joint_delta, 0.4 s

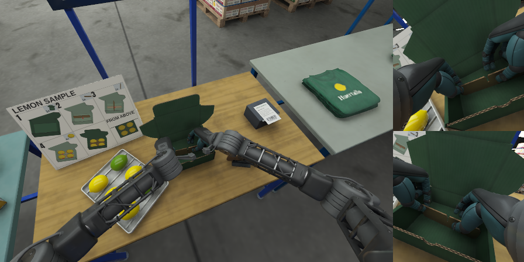R joints 25 41 -44 100 32 -43 53, 578 -147 49, 10 43 -90, 99 -1 11, 23, tips 15 27 125, 24 65 126, 6 65 125, -10 41 65. L joints 53 14 -78 87 12 -73 80, 577 -46 58, 13 -8 -99, -99 -4 -13, 0, tips 16 -41 124, 20 -53 126, 6 -44 63, -10 -42 56. Torso joints 376. Camera 226 -26 727, 51 -20 -83, -37 -93 0

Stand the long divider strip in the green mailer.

R525527510552521445519499t500501500i500500500m500500500r500499501 L500500500499500501500500t505483493i500515494m500499499r500500500
